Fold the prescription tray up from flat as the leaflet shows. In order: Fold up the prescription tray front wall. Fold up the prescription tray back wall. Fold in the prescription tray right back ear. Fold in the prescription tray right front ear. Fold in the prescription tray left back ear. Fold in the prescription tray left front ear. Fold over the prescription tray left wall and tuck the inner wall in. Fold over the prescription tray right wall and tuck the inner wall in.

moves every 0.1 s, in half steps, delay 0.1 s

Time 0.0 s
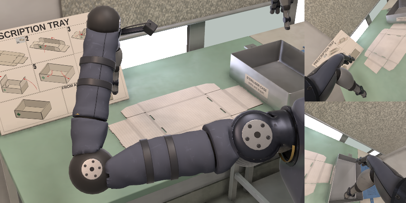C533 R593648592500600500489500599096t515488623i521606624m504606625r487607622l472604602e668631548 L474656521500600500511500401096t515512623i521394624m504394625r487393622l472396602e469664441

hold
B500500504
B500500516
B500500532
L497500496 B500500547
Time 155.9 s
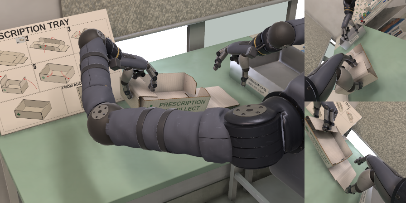C533 R558689580486598516431478569086t515499625i524599626m506601625r490540565l479539559e660644579 L490691561512599506413513453055t515489624i524420625m507418626r490460566l479461559e474660475

R515512508514514512500t500503500i500497500m500495500 L515502491496464501500t501486499i500506500m500506499r500500497l501500497
R517512507514514512500i500497500m500495500 L517502491498464500500t501482498i499508499m500509498
R518512509512516512500t500505500i500497500m500495500 L517500491498464502500r500500497l501499497
R518512509512516512500i500497500m500495500 L515500491496464503500t501485498m499510498r500500497l501499497
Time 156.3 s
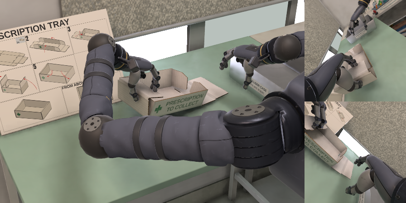C533 R562691583480594527441466573080t515500625i523595626m506595625r490540566l479539560e663649578 L493691559510599506428511432051t515485624i523422625m507417626r491460563l479461557e471662466

R515514506514514510500t500504500i500497500m500495500 L515500491496464501500t501489499i500504500m500508499e488494467
R512518500514512510500t500503500i500497500m500496500 L517500491498466500500t501493499i500502500m500507499r500500497l500500498e489490469
R509522494516510510500t500505500i500497500m500495500 L517500491498466500500t500494500m500506499r499500497l500500498
R509524492516508510500i500497500m500496500 L515500491498464500500t500495499i500501500r499499498
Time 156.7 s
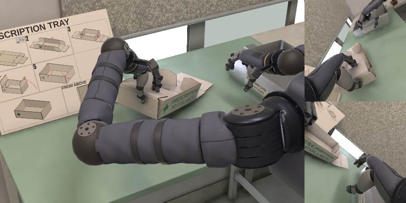C533 R565694584475589539452454575070t515505625i523591626m506589625r490540566l479539560e664654577 L496691558507600506448509415050t515485624i523423625m507417626r491460560l479460554e468660459

R507524493518508509500t500504500i500497500m500495500 L515502491496464501500t500496500m500505499l500499499
R507526491518506509500t500504500i500497500m500496500e487530496 L515502491496464501500r500498500l500499500
R507526491518506511500t500504500i500493500m500495500e487530496 L517502491496464503500t501494499m500507498l500499501
R507526491516508512500t500504500i500497500 L517500491496464503500t501491499i500502500m500508498r500499499l500499500
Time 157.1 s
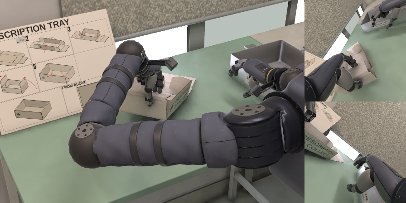C533 R566699583471581551459441570061t515510624i523587626m506583625r490540566l479539560e662661576 L499692556505600505473506404051t515486624i524423625m507417626r490459558l479459553e467659456

R507524491516506510500i500497500 L517500491496464501500t501490499i500503500r500499498l500499499
R503514493t499500500i500501500 L515500491496464501500t501489499m499509498
R502506498504502501500t500506499i500497499m500496499r500500499l500500499 L515500493496466503500t501488499i500504500m499510498l500500499
Rt500501500i500498500m500499500r500499500l500501500 L515500493496466503500t501487499l500500499
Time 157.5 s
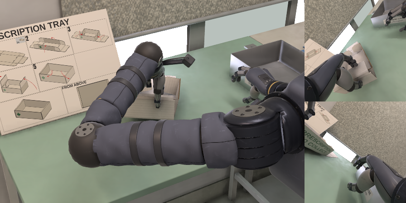C533 R567703581469574559465433566055t515512624i523584626m506581625r490540566l479539560e660667575 L503692554502600504499504400050t515486624i524423625m506418626r490458557l478458552e467659456

Rt500505500i500498500m500498500r500500499l500501500 L517502491496464501500e503492518
Rt500498500i500498500m500502500r500500501l500500501 L515502491496462501500t503489499m499508498e506494523
Rt500498500 L513502492496464503500t505490499i499502500m499508498r500499499
L513504494496468503500
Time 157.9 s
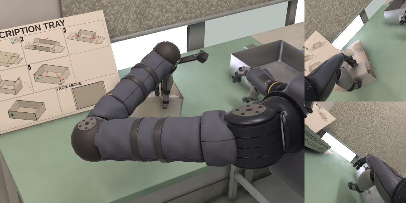C533 R567703581469574560466433566050t515515624i523581625m506579625r490540566l479539560e660667575 L506692552501600502525502403050t513485624i524423625m507417626r490457557l478458551e468658460

L511508494496472503500t504488498i499504499m499510497
L506514497496484501500t504482497i499507499m499513497
L502518498496494501500t504480496i499508499m499514496
L500512498t503478496i499509499m500515496
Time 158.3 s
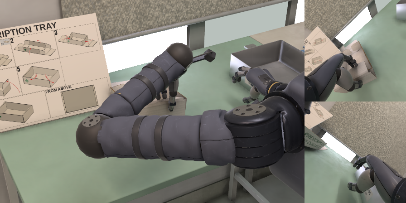C533 R567703581469574560466433566052t515514624i523580625m506580625r490540567l479539560e660667575 L508694551500600500540500408049t515485624i524424625m506418626r490457556l478458551e469660464

hold
Lt501479496i499509499m500512497
Lt498496500i500504500m500503501
Lt498506502i500497501m500497502
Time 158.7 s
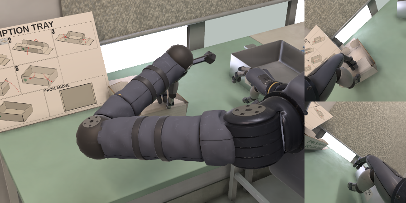C533 R567703581469574560466433566052t515514624i523580625m506580625r490540567l479539560e660667575 L508695551500600500540500409018t517465621i523432624m506432623r490457556l478458551e469660464

L500500500502502500500t499518503i501491501m500492502r500503507l501502506
R500498500 Lt499516502
Lm500495501
Lr500500502
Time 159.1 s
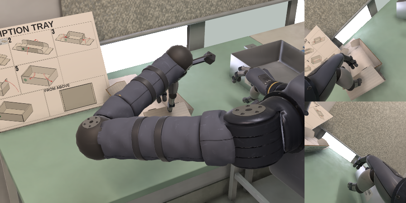C533 R567703581469574560466433566052t515514624i523580625m506580625r490540567l479539560e660667575 L508695551500600500540500408041t515481624i524425625m506424625r490460562l479460556e469660464

Lr500500502l500500502
hold
Lr500500502l500500502
Lr500500502
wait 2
R484490503488490492500 L498466498
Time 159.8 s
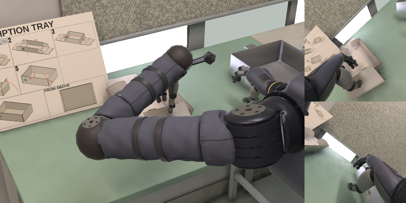C533 R567703581469574560466433566052t515514624i523580625m506580625r490540567l479539560e660667575 L508695551500600500540500408044t515483624i524424625m506423625r490460566l479460559e469660464

R469480507479482483500 L493436493
R463476508479478481500 L479438481
R463478506479478481500 L462460466i500499500
R461478507476478480500 L448478454
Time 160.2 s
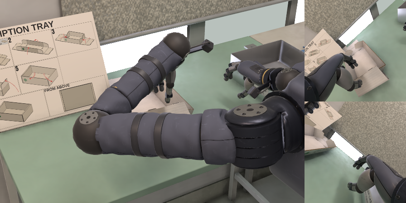C533 R561700583471584545450446568052t515513624i523580625m506581625r490540567l479539560e660661576 L505685548499600500540501408044t515483624i524424625m506423625r490460566l479460559e468656463

R461476507476478480500e486448512 L438486445t500501500m500499500
R461478507477478482500e482450511 L436492442
R463478506477478482500e479454510 L436492444i500499500
R463480506477478482500e473454509 L438492443
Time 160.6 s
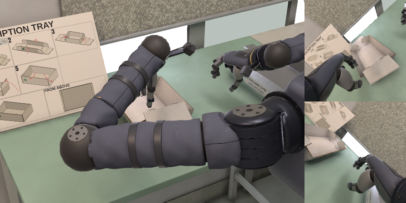C533 R552695583479594526433467566052t515513624i523580625m506581625r490540567l479539560e657650579 L491682536500600501540501408046t515484624i524423625m506423625r490460566l479460559e464654447

R461480509479478483500e469460507 L440490447
R462484504483474485500 L462494466
R464490502488470488500i500501500
R466496502493468493500
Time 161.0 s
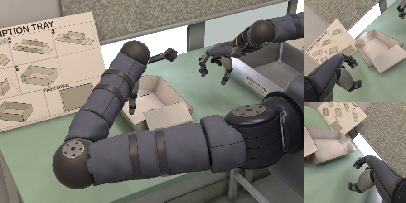C533 R544692583488599509418485555052t515513624i523580625m506581625r490540567l479539560e651642581 L481680527500600501540501408046t515484624i524422625m506423625r490460566l479460559e464651431

R468500501497466494500
R467500497499464496500
R467500495501464496500t500499500
R467502497501464496500
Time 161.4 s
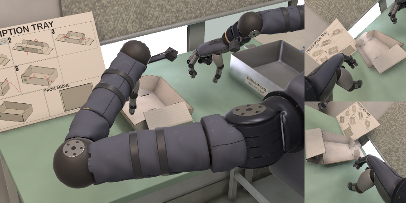C533 R538692583491599505407490536052t515513624i523581625m506581625r490540567l479539560e645640581 L482680528500600500540500408046t515484624i524422625m506423625r490460566l479460559e464651431

R467502499499464496500
R467502499499464496500e462498500 Le500500502
R465502498499464496500m500501500
R465500496499464496500
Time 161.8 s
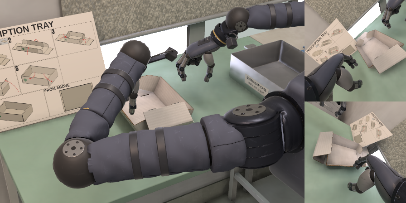C533 R530692583494600502400494507053t515513624i523581625m506581625r490540567l479539560e638640581 L482680528500600500540500408046t515484624i524422625m506423625r490460566l479460559e464651431

R467502495499462494500
R467502497501462494500
R465502498501464496500
R467502497499466496500
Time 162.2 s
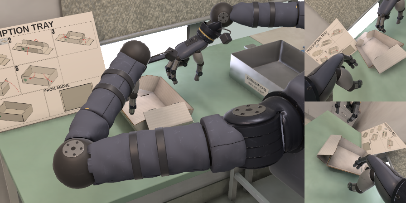C533 R523692582498600501402498479053t515513624i523581625m506581625r490540567l479539560e627643580 L482680528500600500540500408046t515484624i524422625m506423625r490460566l479460559e464651431

R469504497499468496500t500501500
R477508498500474498500t500506500i500497500m500498500r500500499l500500499
R486516498500484498500t500503500m500497500
R494522499500492500500t500504500m500498500
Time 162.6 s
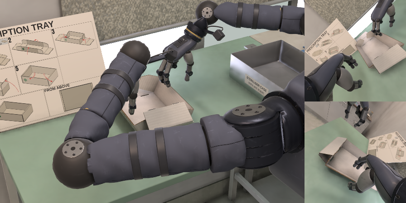C533 R517694581500600500409500459049t515515624i523579625m506580625r490540566l478539560e615646577 L481680528500600500540500408046t515484624i524422625m506423625r490460566l479460559e464651431

R500522500t501511498i500494499m500494499r500501498l501500498
R502514500t500499500i500499500m500499500r500500501l501500500
Rt500497500r500500501
R500500500
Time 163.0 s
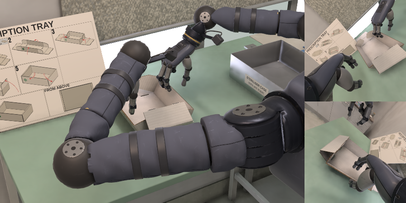C533 R516698581500600500410500457041t515520624i523576625m506577625r490540565l479539559e613649576 L482680528500600500540500408046t515484624i524422625m506423625r490460566l479460559e464651431

hold
R500502500t500501500i500499500m500498500
R500510500t500505500i500498500r500500499e500496500
R500520500t500503500i500497500m500497500r499500500
R500526502t500503500r500500499
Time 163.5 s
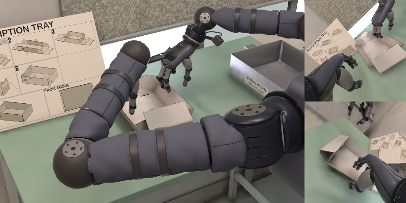C533 R516699581500600500410500457043t515518624i523576625m506576625r490540566l479539559e613649576 L482680528500600500540500408046t515484624i524422625m506423625r490460566l479460559e464651431

R500528500t501509499i500495499m500495499r500500498l500500498
R498528500t500499500i501500500m501500500r500500501l500500501
R496530499t500505500i500497500m500497500r500500499l500500499
R495530497t499500501m500498501r500500501l500500501
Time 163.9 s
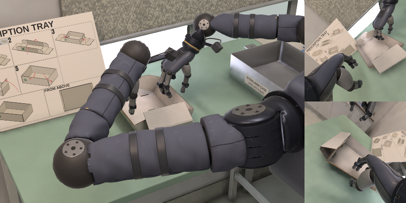C533 R516704581500600500410500457033t516524624i523572625m506573624r490540565l479539558e613652576 L482680528500600500540500408046t515484624i524422625m506423625r490460566l479460559e464651431

R493528495t500502500i500496500m500496500
R495520497t500503500i500498500m500498500
Rt501512497i500494499m500495498r500501498l500500499
Rt500502500i500499500m500499500r500501500l501500500
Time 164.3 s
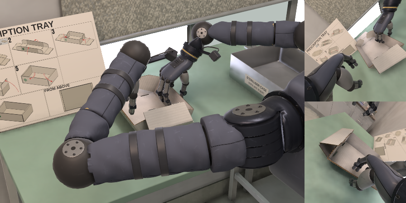C533 R515710581500600500410500457029t515525624i524569625m506570625r490540566l478539559e611655575 L482680528500600500540500408046t515484624i524422625m506423625r490460566l479460559e464651431

R502498500t500506498i500497499m500496499r500500498l501500498
Rt499499502i500498501m500498502r500500502l500500501
Rm500497501l500500501
Rt500500502i500498501m500497501
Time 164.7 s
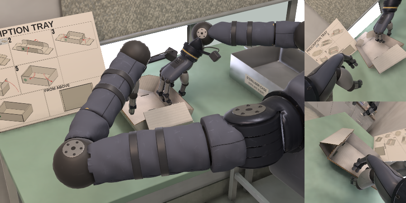C533 R515710581500600500410500457019t515532623i524566625m506566624r490540564l479539558e611655575 L482680528500600500540500408046t515484624i524422625m506423625r490460566l479460559e464651431

Rt500504500i500495500m500495500
R500500500t500506500i500494500m500495500
Rt500506500i500494500m500494500
Rt500505500i500494500m500494500
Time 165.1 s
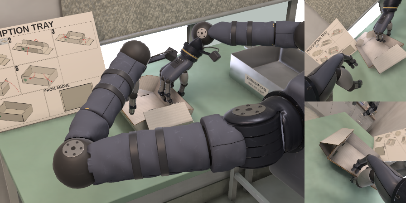C533 R515710581500600500410500457012t515534625i524561626m506561626r490541566l479539560e611655575 L482680528500600500540500408046t515484624i524422625m506423625r490460566l479460559e464651431

Rt500505500i500494500m500494500
Rt500501500m500497500
Rt501509497i499496498m500496498r500500499l500500499
Rt502517493i498493496m499493495r500500497l500500497
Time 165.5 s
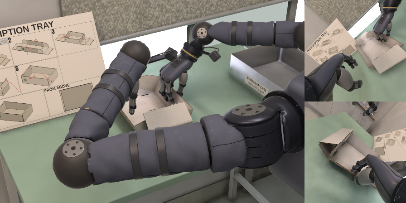C533 R515710581500600500410500457004t515537625i524556626m506556626r490541566l479539560e611655575 L482680528500600500540500408046t515484624i524422625m506423625r490460566l479460559e464651431

Rt502522490i498491495m499491494l501500497
R498504498t502519492i498490496m499491495r500500497
R493506497r500500497l501501498
R491506495l501501498
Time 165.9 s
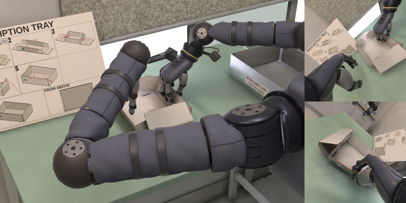C533 R515711581500600500410500457000t515541623i524555625m506555624r490541563l479539557e611655574 L482680528500600500540500408046t515484624i524422625m506423625r490460566l479460559e464651431

R491510495r500500497l500500498
R493510497r500500497l500500498
hold
Rr500501497l500501498
